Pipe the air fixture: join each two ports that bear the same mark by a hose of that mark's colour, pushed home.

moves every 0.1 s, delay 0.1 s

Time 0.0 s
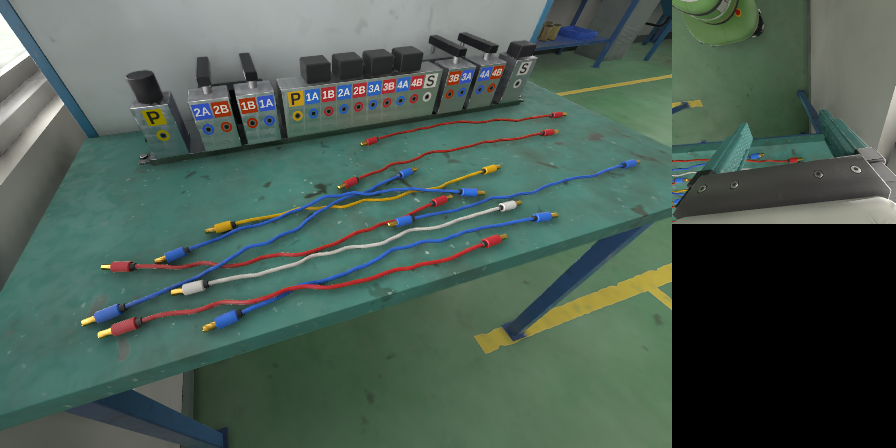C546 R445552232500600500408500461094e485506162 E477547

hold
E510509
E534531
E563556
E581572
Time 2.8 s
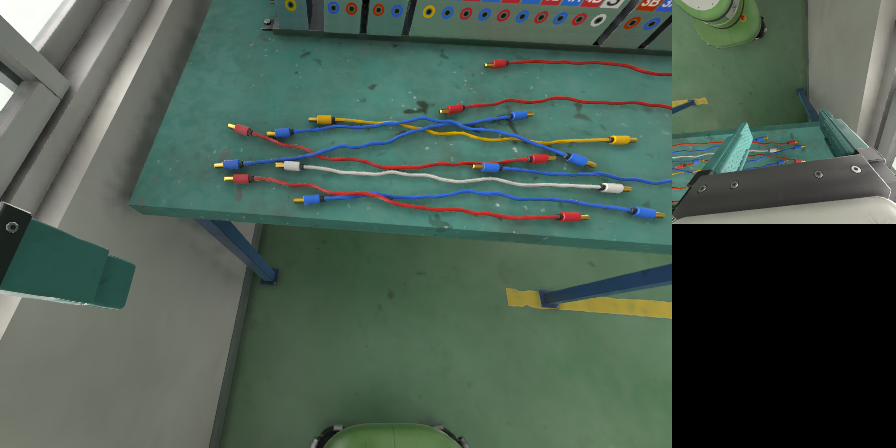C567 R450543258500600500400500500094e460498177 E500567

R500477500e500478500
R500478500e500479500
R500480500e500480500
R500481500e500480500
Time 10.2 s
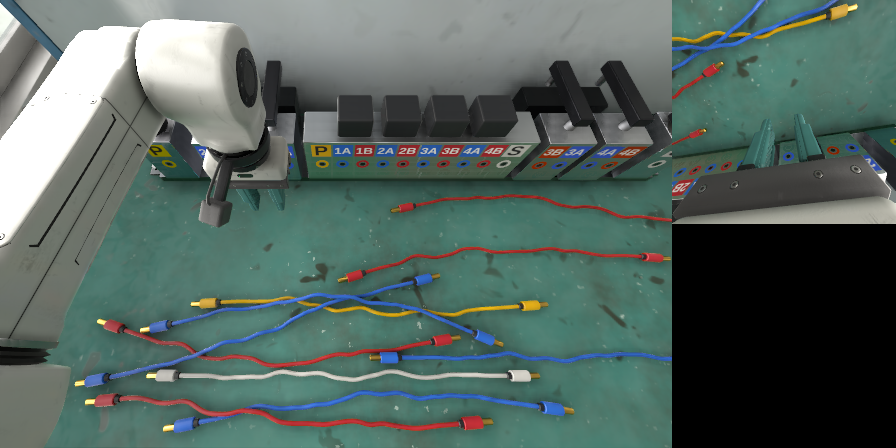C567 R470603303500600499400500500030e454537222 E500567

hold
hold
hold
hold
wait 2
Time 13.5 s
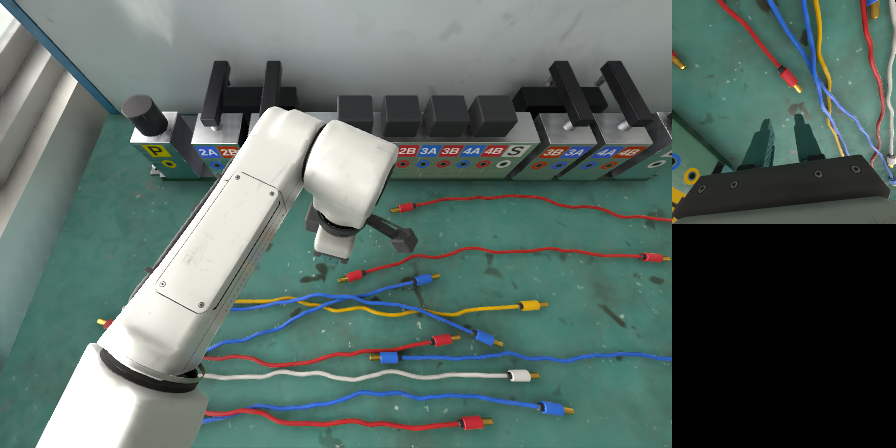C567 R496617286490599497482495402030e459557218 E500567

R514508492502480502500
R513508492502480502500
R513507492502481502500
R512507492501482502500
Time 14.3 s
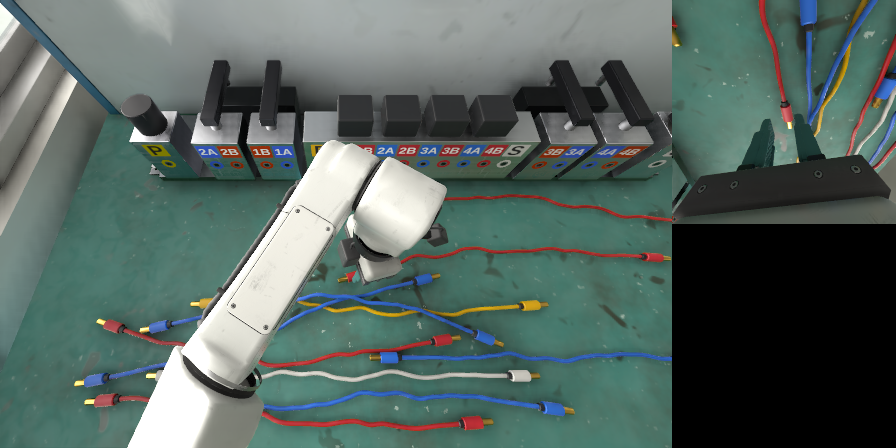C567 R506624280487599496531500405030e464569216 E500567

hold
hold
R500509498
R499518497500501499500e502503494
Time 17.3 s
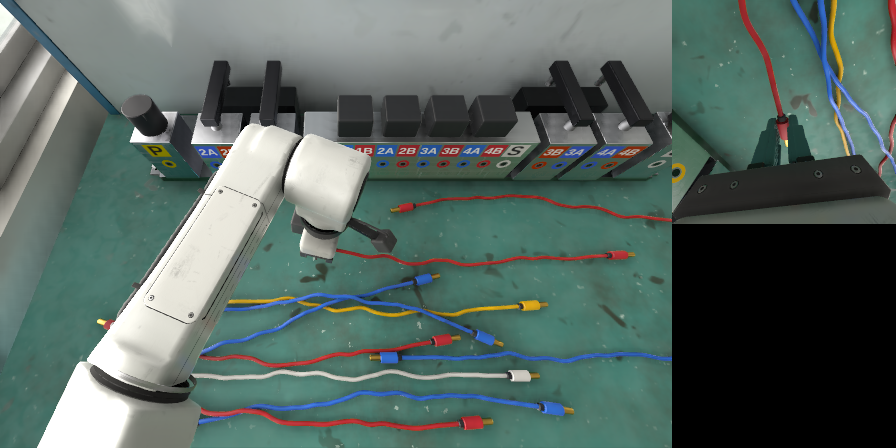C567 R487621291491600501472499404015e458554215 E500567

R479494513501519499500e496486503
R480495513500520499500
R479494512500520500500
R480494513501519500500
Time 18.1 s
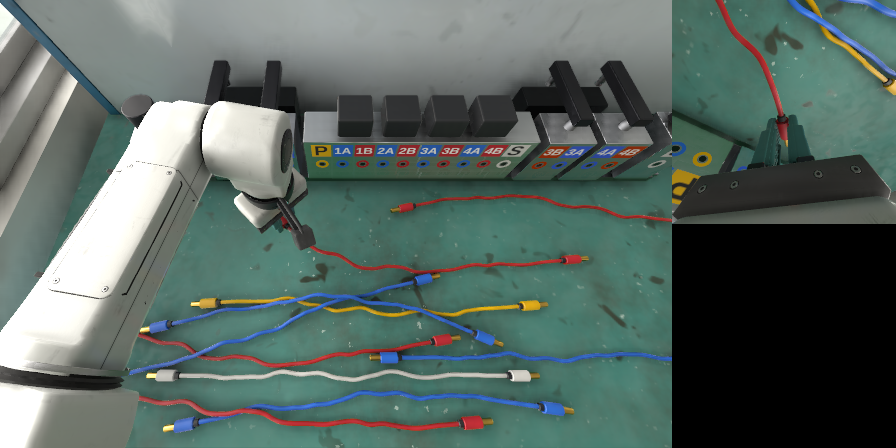C567 R470616302495600507425501434015e455546218 E500567

R479494513501520500500
R479494513502519501500
R480495513502519501500
R480494512502519501500
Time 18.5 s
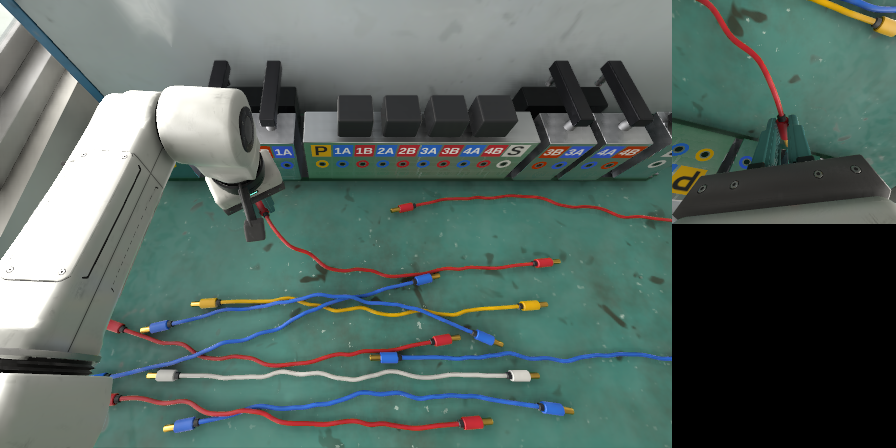C567 R461614307497599510409502458015e455543220 E500567

R480494513501519501500
R479495513501519501500
R480498515502519501500
R481503516502518502500
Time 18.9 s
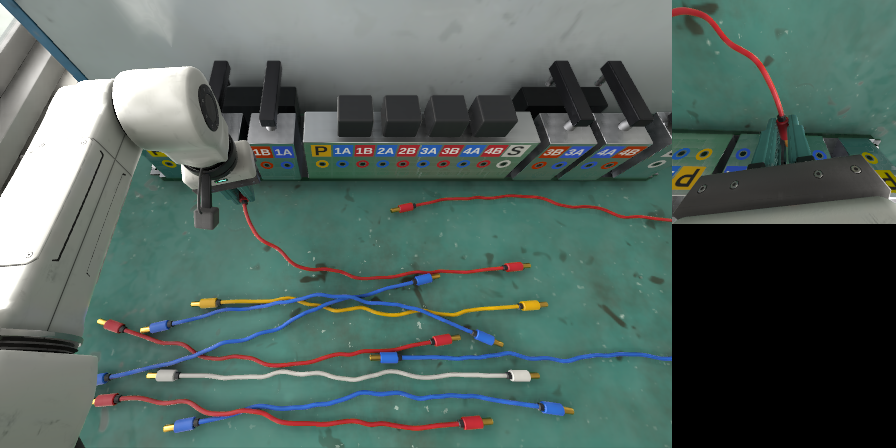C567 R452612313499599512401501484015e456543224 E500567

R487510518501513501500
R493515516501506501500e505504518
R498512510501502501500e503502511
Re501501504
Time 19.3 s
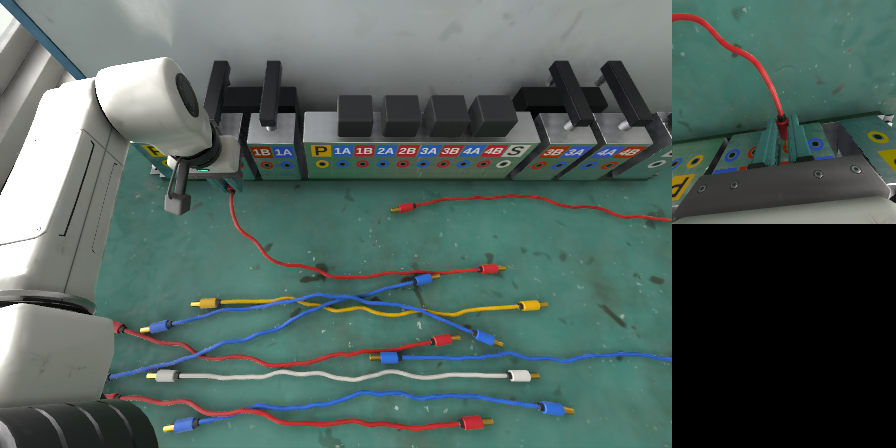C567 R447617319500599514400500500015e458545231 E500567

hold
hold
hold
R500500502
R500500506
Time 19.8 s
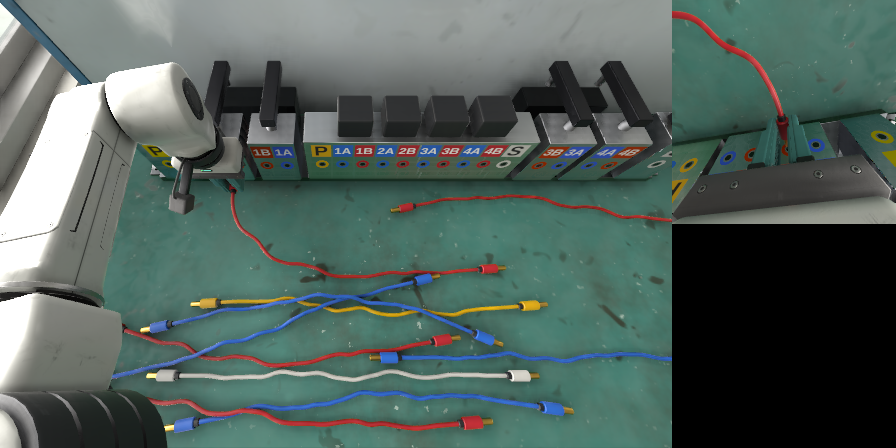C567 R447617320500599514400500500015e458545231 E500567

R500500509
R500500509
R500500509
R500499511
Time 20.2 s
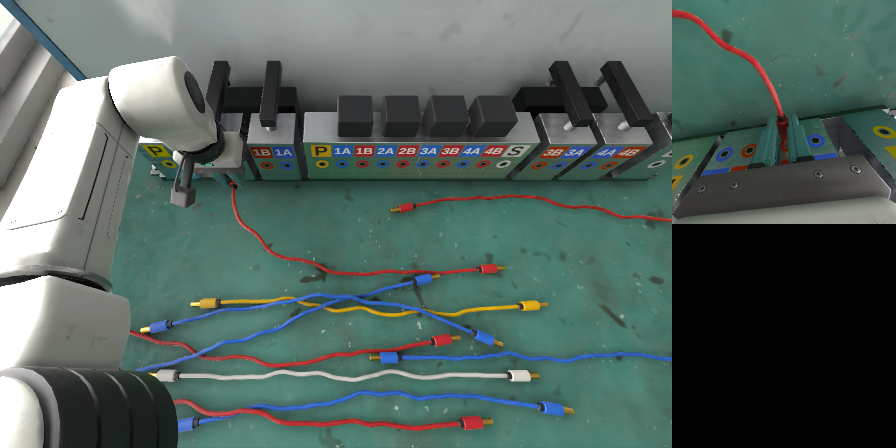C567 R447617323500599514400500500015e459545235 E500567

R500499514502500500500
R500499515504500500500
R500498514505500500500
R500497516506500501500
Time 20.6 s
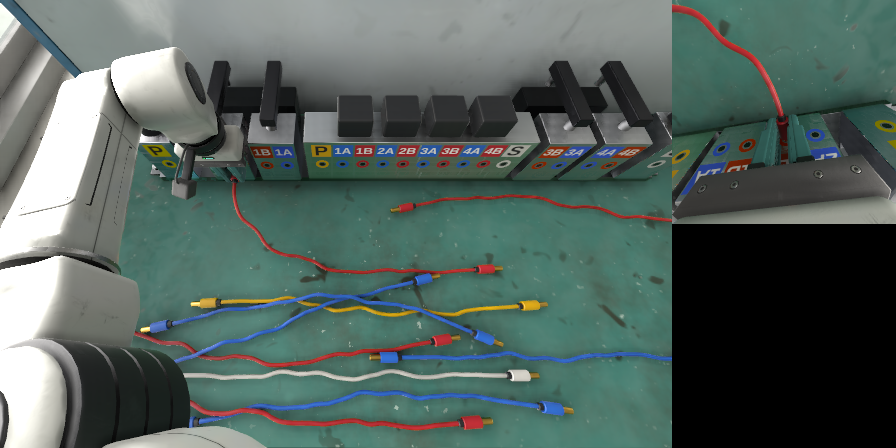C567 R447617326501599514400501500015e460546237 E500567

R500497516506500501500
hold
hold
R500497512
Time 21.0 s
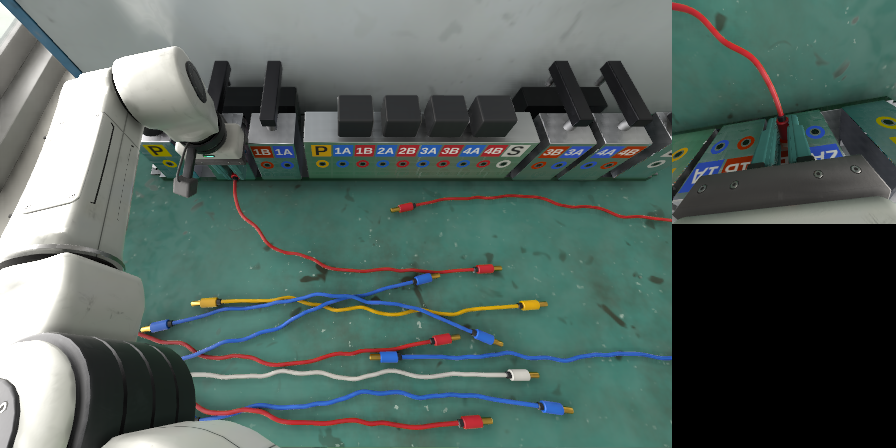C567 R447617327501599515400501501015e460546238 E500567

R500498509503500500500
R500499502500500500500
R500500499499499501512
hold
hold
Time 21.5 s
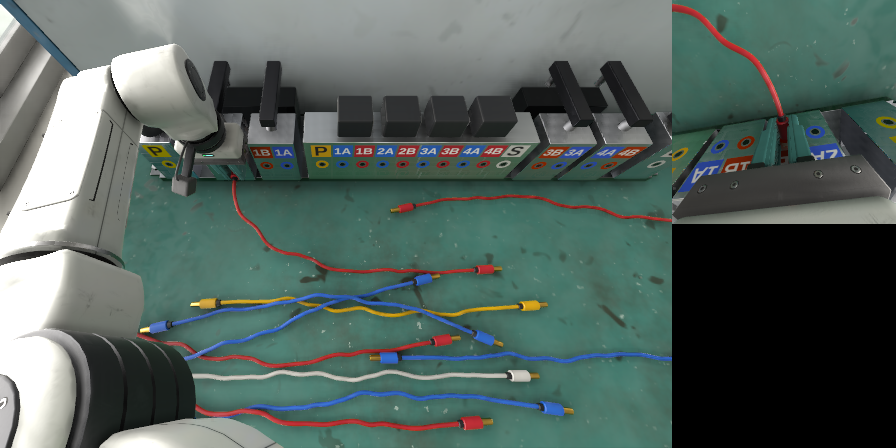C567 R447617326500599513400500500015e460545238 E500567

hold
hold
hold
R501492498500501500503
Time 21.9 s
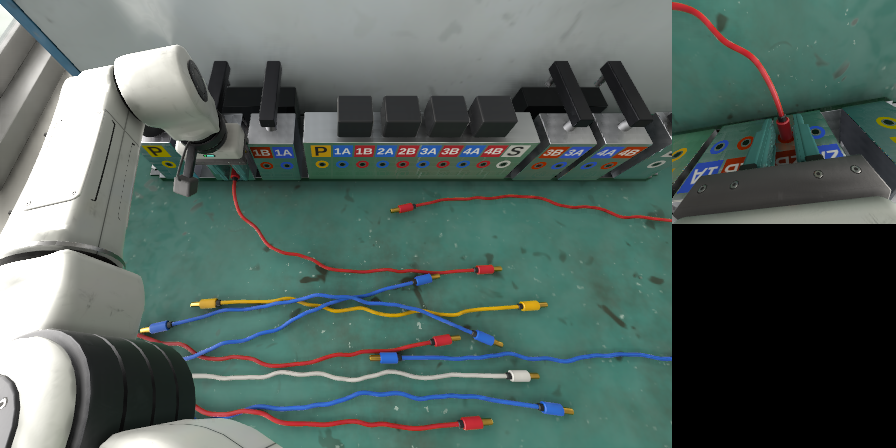C567 R447617327500599514400500500027e460546238 E500567

R503479494e494487492
R515475489500505500500e492486486
R534485483499512499500e492491482
R549497481499518499500
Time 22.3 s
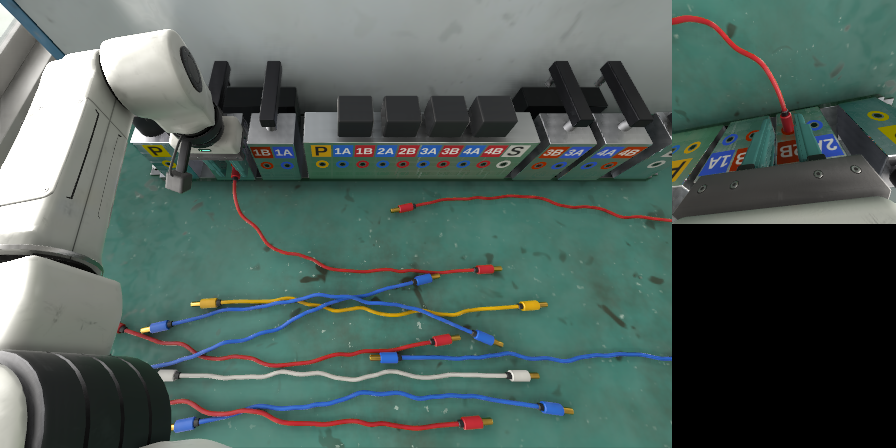C567 R452610323501599514400500505030e457541233 E500567

R554503480499520499500
R556505480499520499500
R556507480499520498500e500505494
R556506480499520498500e500503496
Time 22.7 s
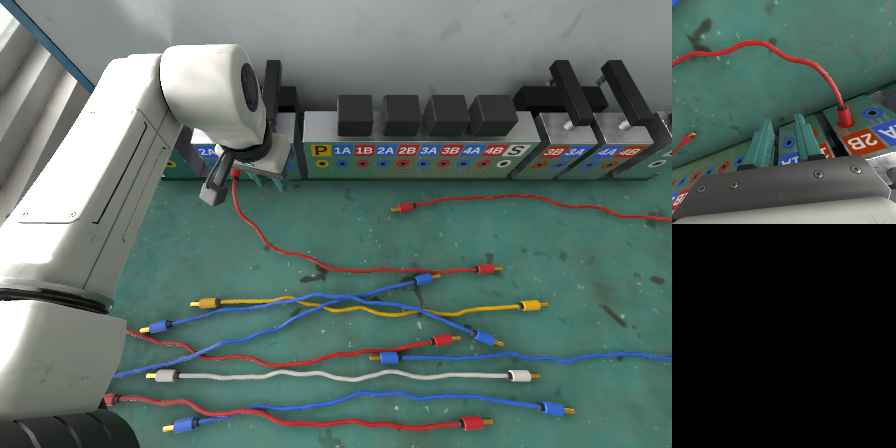C567 R474611315505599512406501533030e456543227 E500567

R555506480499520498500e501504499
R556506480500520499500e502506502
R556506480500520498500e503507505
R556506480500520498500e504508508
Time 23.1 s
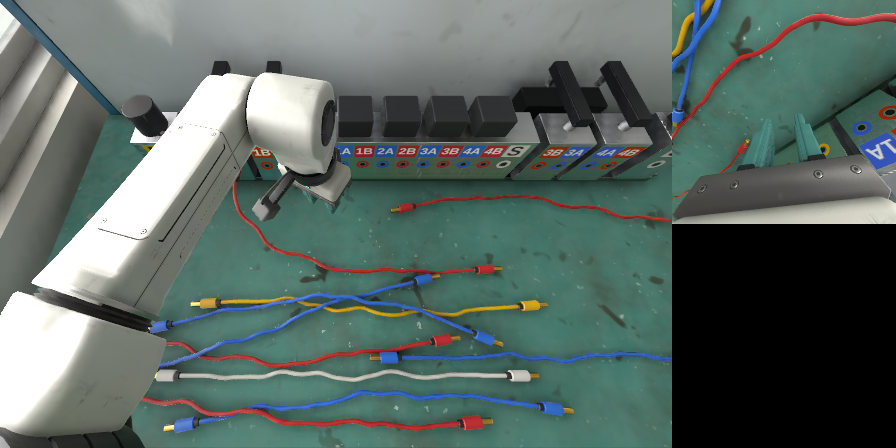C567 R497614307510599509419503559030e457545228 E500567

R555506481500520498500e505508512
R555506481501520498500e506508514
R554506480501520498500e507509516
R555506480501520497500e509510519
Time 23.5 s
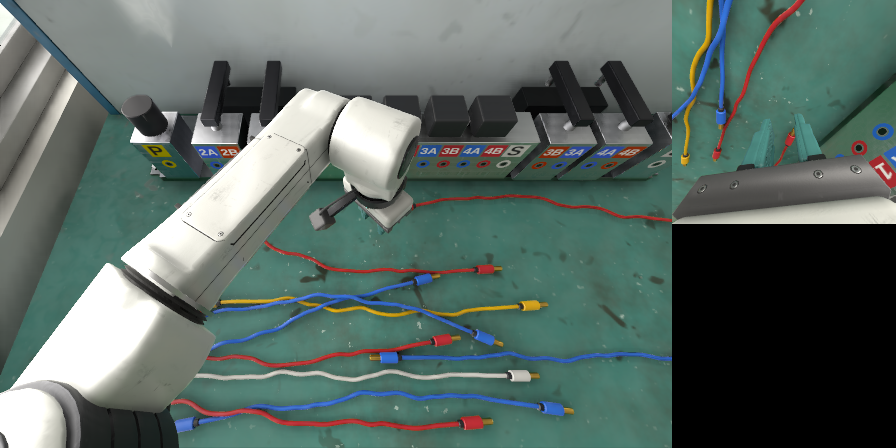C567 R521617298514599506440504580030e459549233 E500567

R555506480501520497500
R555506481502520498500
R555506481502519498500
R555506481502519497500
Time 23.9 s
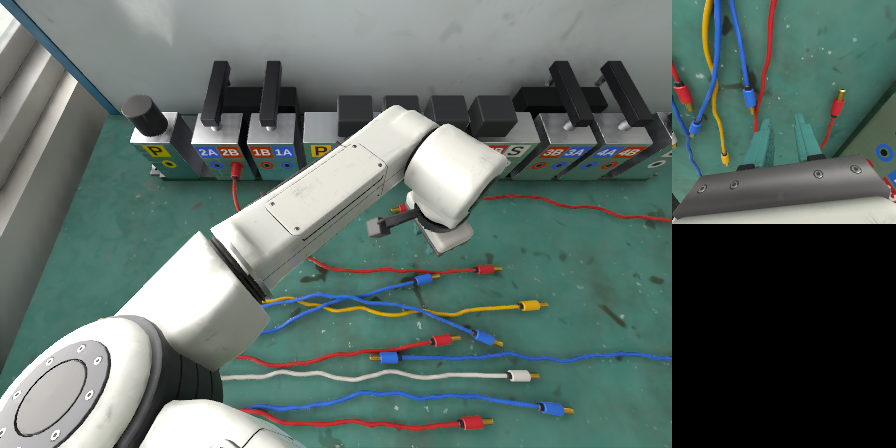C567 R544620290519598504466503594030e465554244 E500567

R554505481503519497500
R547507482502517497500
R536509486502513498500e518510521
R522508492501508498500e512506513
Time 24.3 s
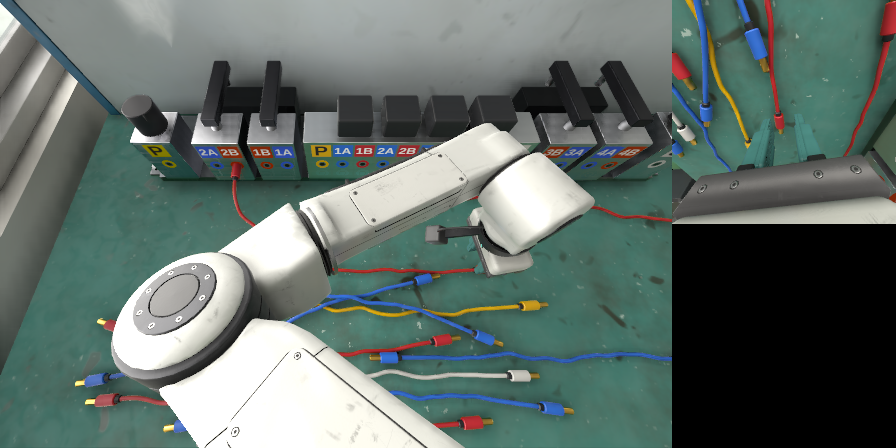C567 R565623282523597501491501600030e474560255 E500567

R510504496
hold
hold
R498510502
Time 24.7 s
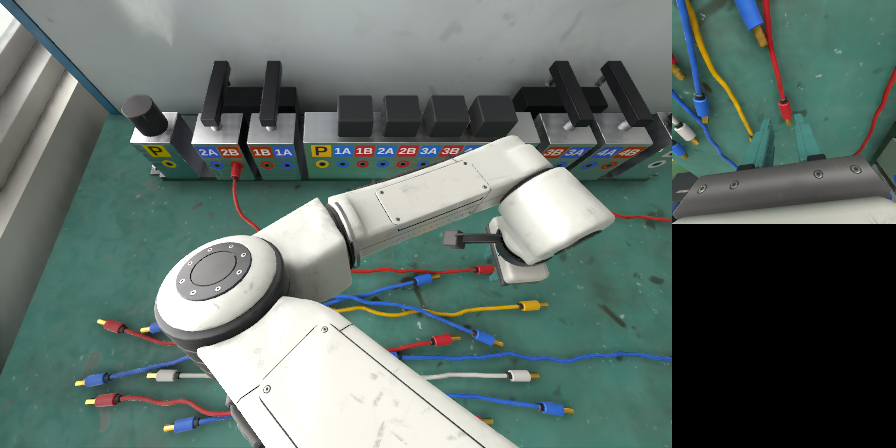C567 R569624281525597501496500600030e476560257 E500567

R497520504500499501500
R498522503
R499518501
R499510500
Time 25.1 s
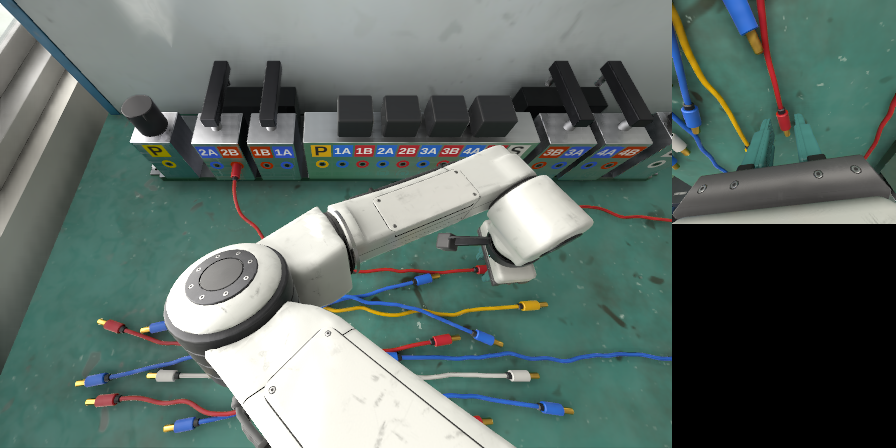C567 R568632282524597501495501600030e476564255 E500567

hold
R500500500
R500500500501500500470
hold
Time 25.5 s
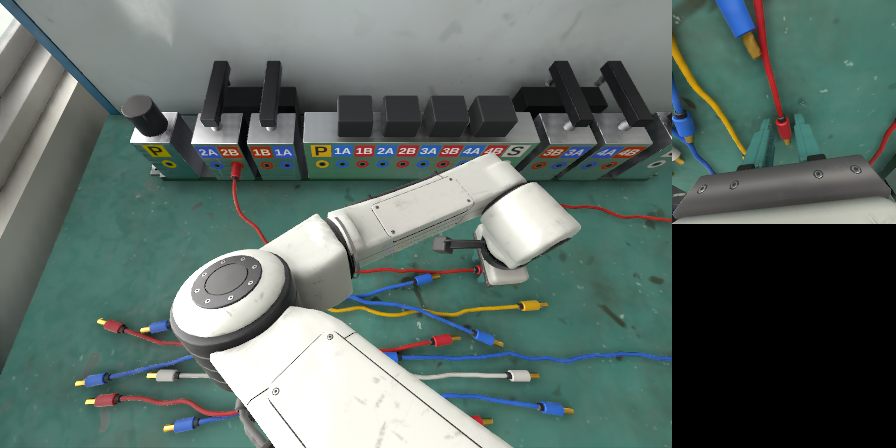C567 R568633282524597501495500600030e476564255 E500567

hold
hold
hold
hold
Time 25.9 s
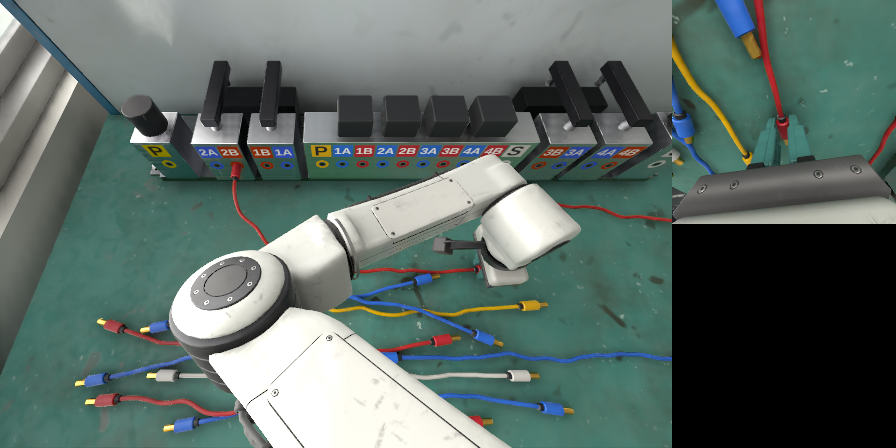C567 R568633282524597502495500600016e476564255 E500567

R500497500
R499486501499498500500
R496475504499495500500
R491476508499489501500
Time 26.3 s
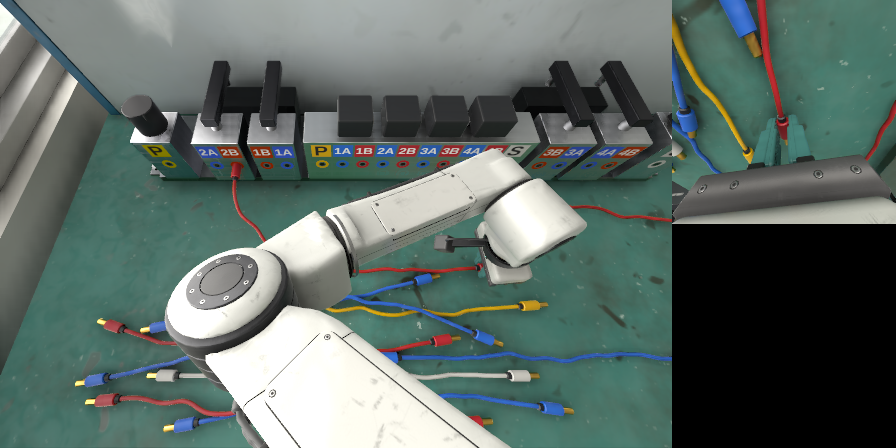C567 R567627283524597502490500599015e475562255 E500567

R485483513499484502500
R483489515499481503500
R483491515499480503500
R483493515499480502500
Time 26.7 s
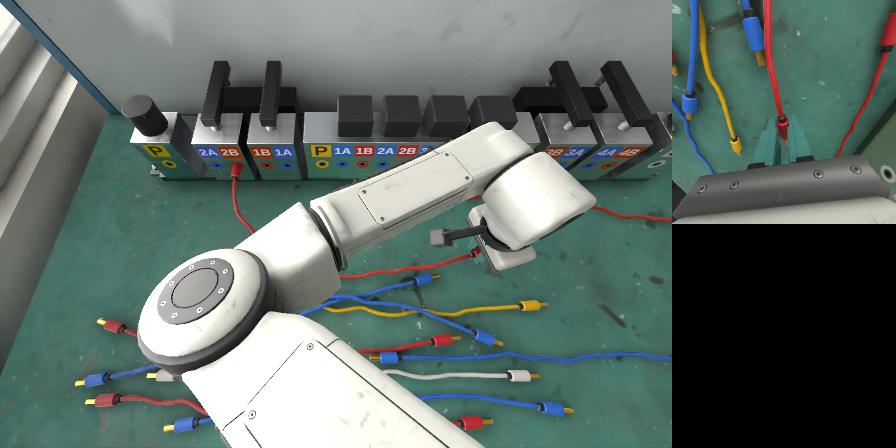C567 R560622289519598506466501594015e473560253 E500567

R483493516499480502500
R482494516500480502500
R483493516500480501500
R483493515500480501500
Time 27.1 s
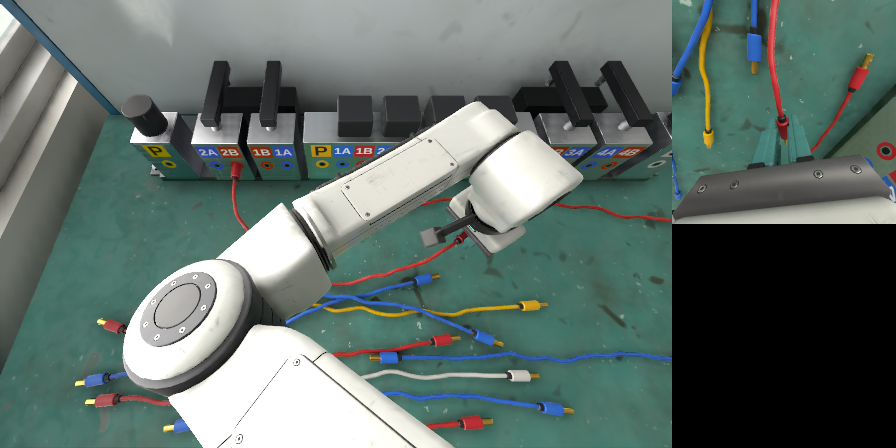C567 R553620295515598510440501580015e471560250 E500567

R483493515501480501500e496496497
R482493515501480501500e496496497
R482493516501481501500
R483493515501481500500
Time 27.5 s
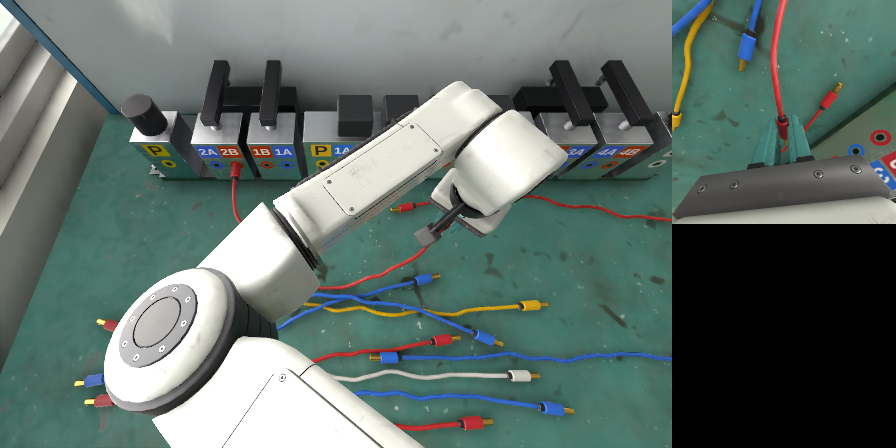C567 R546617302510598515420499560015e470559249 E500567

R483493515501480500500
R483493515501480500500
R483493516502480500500
R482493516502480500500
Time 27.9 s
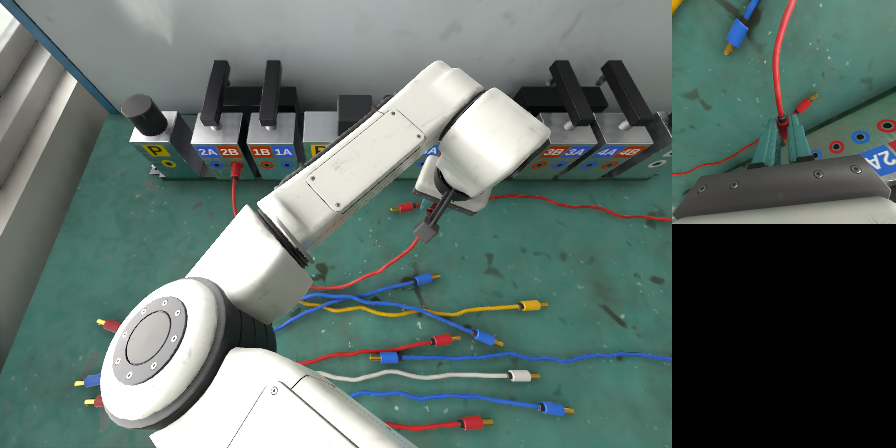C567 R538614309506598519406499534015e469560247 E500567

R482493516502480499500
R483496517503481499500
R485501519503482499500e501502500
R490509520502487499500
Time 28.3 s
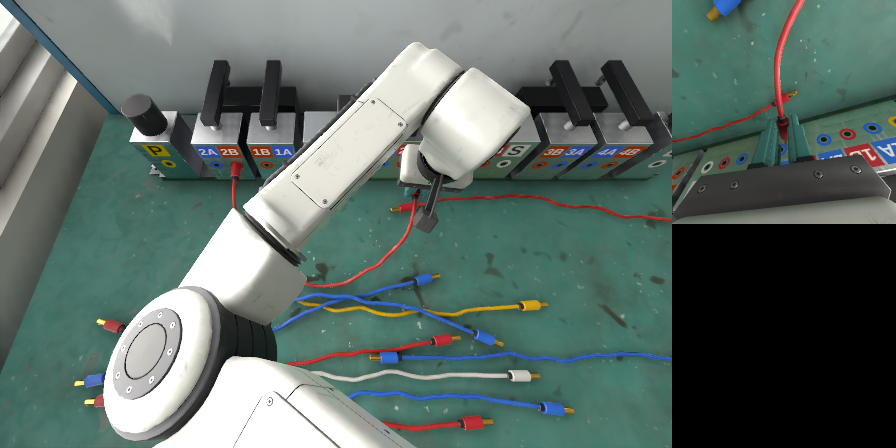C567 R531613316501597523400500506015e470561246 E500567

R494515518501493500500
R498512510
hold
R500500500
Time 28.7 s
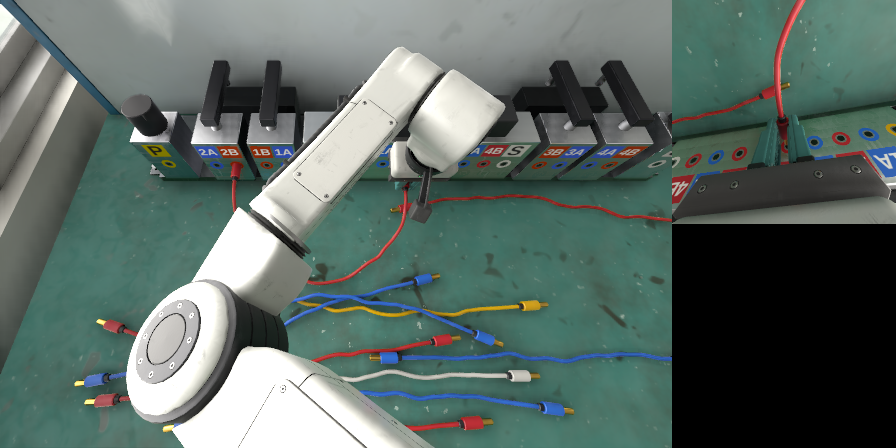C567 R530617321500597524400500500015e471563248 E500567

hold
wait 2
R501499502
R501499505
R501499508
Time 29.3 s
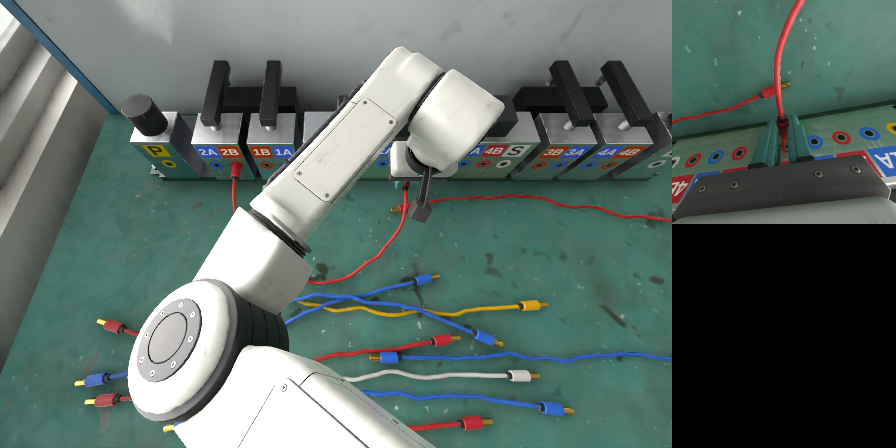C567 R530617322500597524400500500015e472563249 E500567

R500499509
R500499509
R500499510501500499500
R500498512503500499500
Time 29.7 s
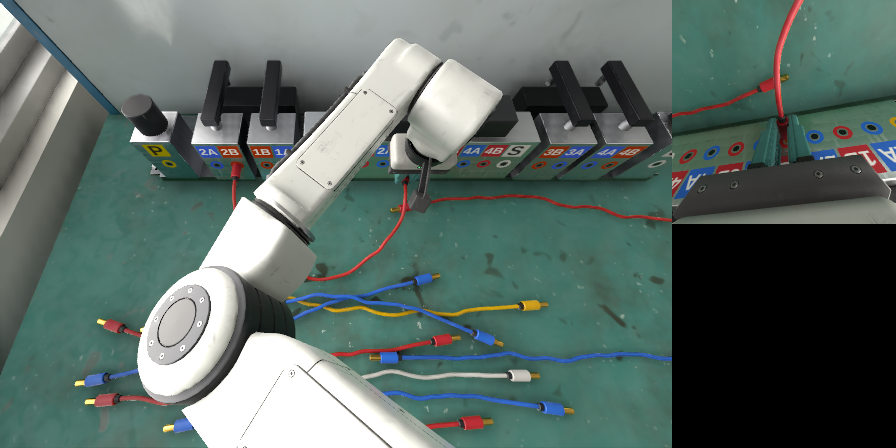C567 R530617325500597523400500500015e473562251 E500567

R500498515505500500500
R500497514506500500500
R500496517507500500500
R500496517
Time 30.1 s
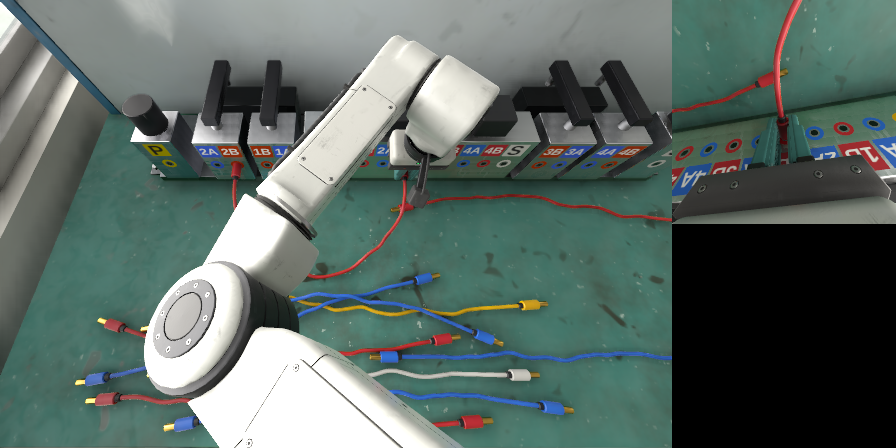C567 R530617328500597525400500500015e474563252 E500567

hold
hold
R500497506503500499500
R500498501500500499512
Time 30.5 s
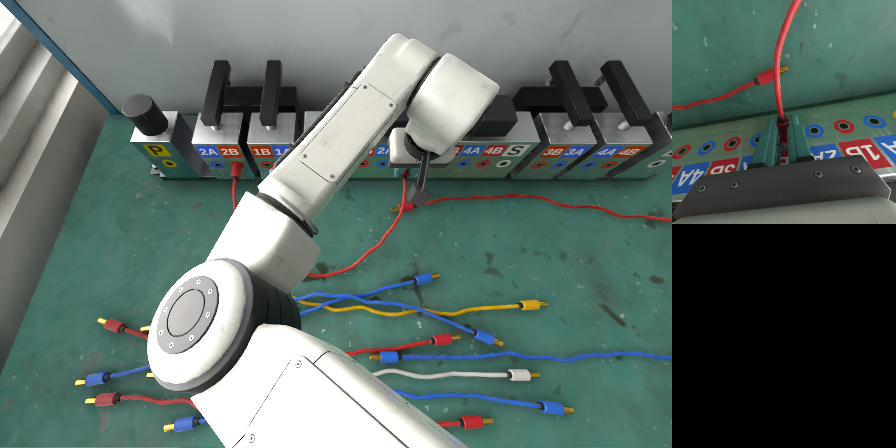C567 R530617328500597524400500500015e474563252 E500567

R500498500
R500499500
hold
hold
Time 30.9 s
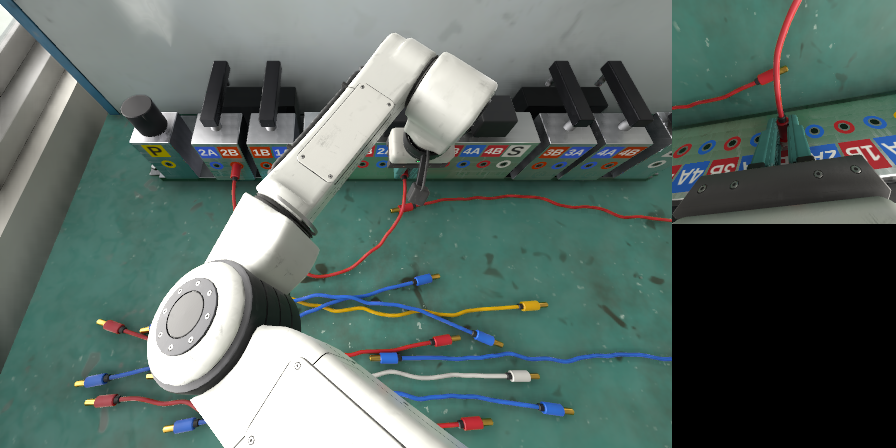C567 R530617327500597524400501500015e474563252 E500567

hold
hold
hold
hold
